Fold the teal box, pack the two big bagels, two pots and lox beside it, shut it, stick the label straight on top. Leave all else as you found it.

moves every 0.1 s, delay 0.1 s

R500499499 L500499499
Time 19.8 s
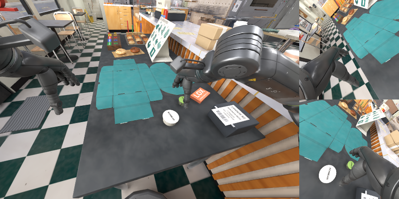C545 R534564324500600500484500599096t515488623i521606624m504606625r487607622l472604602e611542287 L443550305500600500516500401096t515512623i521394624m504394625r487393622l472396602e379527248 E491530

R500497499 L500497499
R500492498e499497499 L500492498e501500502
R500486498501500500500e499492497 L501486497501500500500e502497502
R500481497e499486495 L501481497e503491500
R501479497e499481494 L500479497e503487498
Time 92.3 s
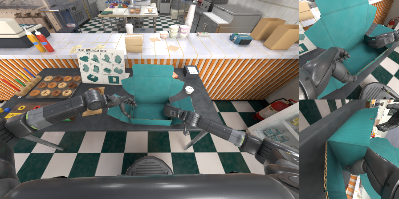C551 R535651351508562578400504507000t516539625i521552625m504552625r487551622l473551609e615599268 L467624334544588479464496407070t515496624i521411625m504411625r488411622l473411609e376573272 E499551

L434486507509507502500l499498500
L435486504510506500500
L434487504510505500500
Rt503516494 L434487504510505500500
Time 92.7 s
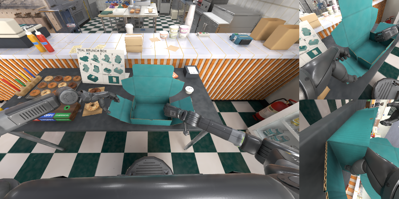C551 R535651351509562578400504507000t516539625i521553625m504552625r487551622l473551609e615599268 L440618336541590487456508411070t515496624i521411625m504410625r488411622l473410609e367563257 E499551

L439490505511505500500
L454504507512507498500
L473522511512508497500
L495542515512510496500
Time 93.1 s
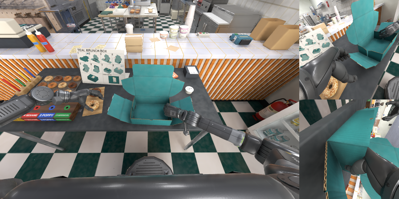C551 R535651351509562578400505507000t516539625i521553625m504552625r487551622l473551609e615599268 L420620339543590499449523417070t515496624i521411625m504410625r488411622l473410609e366562250 E499551

L510552517511510495500e514540523
L521545512508508496500e514534520
L527528506505505499500
L532503502505507501500
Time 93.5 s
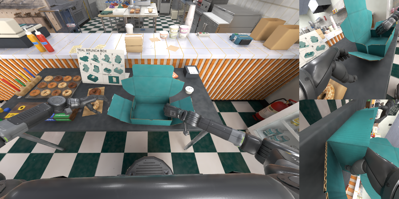C551 R535651351509562578400505507000t516539625i521553625m504552625r487551622l473551609e615599267 L427637344548588504442535426070t515496624i521411625m504410625r488411622l472410609e371575257 E499551

L536485502506511501500
L538476504509515501500
L540477505510517501500
L542482506511518501500
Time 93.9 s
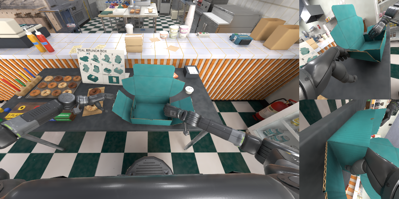C551 R535651351509562578400504507000t516539625i521553625m504552625r487551622l473551609e615599268 L441630345547588505429541443070t515496624i521411625m504410625r488411622l473410609e373577263 E499551

R503504501499501500500 L544487507512519501500e515510526
L545494507513520502500e520512530
L547499507513522501500e525515532
L546509507513522500500
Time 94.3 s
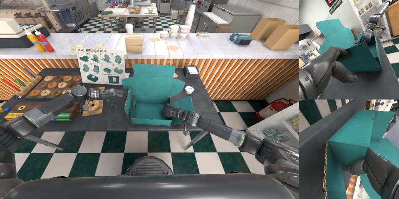C551 R536651351509562578400505508000t516539625i521553625m504552625r487551622l473551609e615599268 L459627348547588507416547472070t515496624i521411625m504410625r488411622l472410609e381582274 E499551

L544517507512521499500i500499500
L538527506511516498500
L530532504509511498500
Rt502514495i499495498 L517525501505506499500i500498500
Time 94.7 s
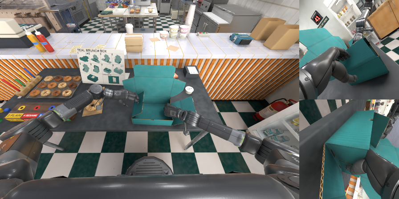C551 R535651351509562578400505508000t516540625i521553625m504552625r487550622l473551609e615599267 L474636350551585508414552500070t515496624i521411625m504410625r488411622l473410609e394592283 E499551

L507511500
hold
hold
L506506503501500505500t500496500i500503500m500503500r500502500l500502500
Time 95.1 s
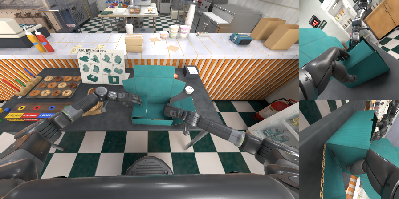C551 R536651351509563578400505508000t516540625i521553625m504552625r487550622l473551609e615599268 L476639351552585509415552503071t515496624i521410625m504410625r488411622l472410609e396594284 E499551

L512511506502501509500t500494500i500505500m500505500r500504500l500504500
L511510506503501510500t500494500i500505500l500503500e506493512
L505507503502500508500t500495500i500505500m500505500r500504500l499500499e501493507
L501504500502499506500t500495500i500499500m500499500r500505500l499497498e497494503
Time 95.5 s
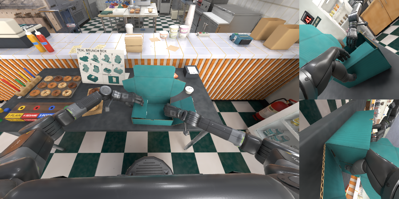C551 R535651351509563578400504508000t516540625i521553625m504552625r487550622l473551609e615599267 L478642352542590511409542505061t515490624i521414625m504415625r488415622l474417611e398592288 E499551

L500503499502499505500t500493500i500504500m500501500l499500498
L500504500502499506500i500504500
L501504500502499506500t500495500i500507500m500503500r500503500l499502498
L501504500502499506500t501495500i500507500m500503500l499501499
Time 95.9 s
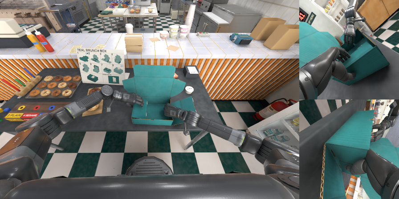C551 R536651351509563577400505508000t516540625i521553625m504552625r487550622l473551609e615599268 L478644352535593514406535505055t515486624i521415625m504416625r488419622l473418609e397590288 E499551

L501504499502500506500m500503500r500503500l500502500
L501504499502500506500t501495500i499506500l500502500
L501504499502500506500t501494500m500502500r500502500l500502500
L501504500502499506500i500506500m500502500r500502500l500502500
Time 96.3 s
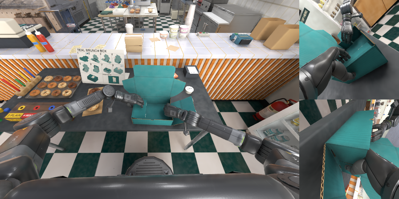C551 R536651351509563577400505508000t516540625i521553625m504552625r487550622l473551609e615599268 L478645352528595516404528505051t515484624i521418625m504418625r488422622l472420609e397588289 E499551

L500504500502499506500t501494499m500502500r500502500
L500505500502499506500
L500505500502500506500t500494499i500505500m500502500r500502499l500502500
L501504499502500506500
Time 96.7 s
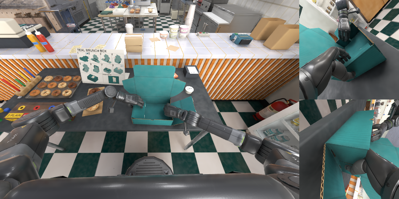C551 R536651351509563577400505508000t516540625i521553625m504552625r487550622l473551609e615599268 L478646352519596519402519505045t515481624i521421625m504421625r488424622l473422609e396586291 E499551

Rt501514494m500495497 L501504499502500506500i499505500m500502500r500502500l500502500
Lt501495500m500502500r500502500l500502500
L500502500
Lt501494500i500504500m500502500r500502500l500502500
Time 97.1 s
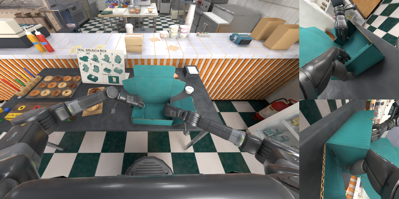C551 R536651351509563577400505508000t516539624i521553625m504552625r487550622l473551609e615599268 L478647352514597521401513505042t515480624i520423625m504423625r488427621l473425609e396584292 E499551

Lt501492499i500505499m500502500
Lt501491499i500506499m500502500r500502500l500502500
Lt501489498i500507499m500503500
L501502500500500503500t502488498
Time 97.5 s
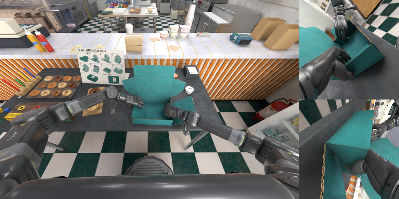C551 R536651351509563577400505508000t516539624i521553625m504552625r487550622l473551609e615599268 L477647352514597521401513505039t515479624i521424625m504425625r488428621l473426609e396584292 E499551

L501503499502500508500t502487498i500508499r500501500l500501500
L501504499504500512500t502487498i500508499m500503499e503486510
L501504498505500514500t502486497i500509498m500503499r500502500l500502500
L501504499505500514500t502486497i500509498m500503499l500502500
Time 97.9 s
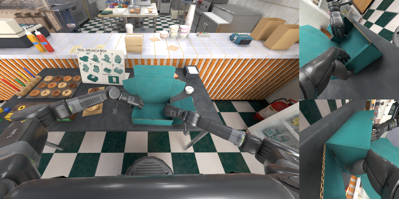C551 R536652351509563577400505508000t516539624i521553625m504552625r487550621l473551609e615599268 L476648352500597526400499505030t515474623i521429625m504429624r488430621l473428609e397580295 E499551

L501504499504500511500t502486497i500509499m500503500r500502500l500503500
L501503499503500508500t502486497m500503500r500502500
L500501499t502485496i499507499m500503500r500502500l500502500
L500500498501500501500t502484496i499508498m500504500r500503500l500503500
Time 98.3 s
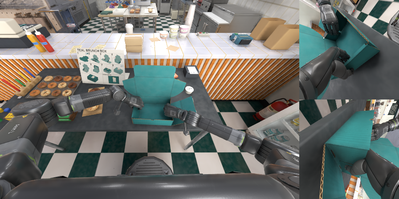C551 R536652351509563577400505508000t516539624i521553625m504552625r487550621l473551609e615599268 L476649353489595530401487505022t515469623i521433625m504432624r488432621l473431609e399578297 E499551

R501502500 L499501499501501500500t503483495i499510497r500503500
L499501499t503482494i500512497m500504499l500503500
L499500499t503481494i500513497m500505499r500503500
L498500499t503480493i500514496l500502500
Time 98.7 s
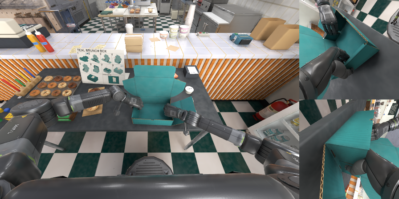C551 R536652351509563577400504508000t516539624i521553625m504552625r487550621l473551609e615599267 L475649352489594531401487505020t515468623i521433625m504434624r488436621l473434609e398578297 E499551

Lt503479492i499515496m500505498
L497501499t504477492i499516496m501507498r500501500l500502500
Lt504477491i500517495
L497500499t504476491i500518495m501508498r500501500
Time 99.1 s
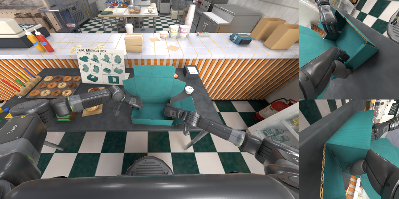C551 R535652351509563577400504508000t516539624i521553625m504552625r487550621l473551609e615599267 L475649352489594531401487506018t515467623i521433625m504434625r488437622l473436609e398578296 E499551

L497501499t504475490i500519494m500509497r500502500
L496501499t504474489
Lt504473488i499520493m500509496r500504499
L496501500
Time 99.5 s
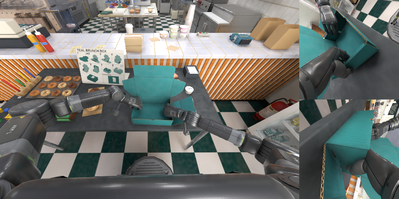C551 R535652351509563577400504508000t516539624i521553625m504552625r487550621l473551609e615599267 L474649352490594531401487506018t516466623i521433625m504434625r488438622l473436609e397578296 E499551

Lt504471488i499521493m500510496r500505498
Lt504471487
Lt504470486i499522492
hold
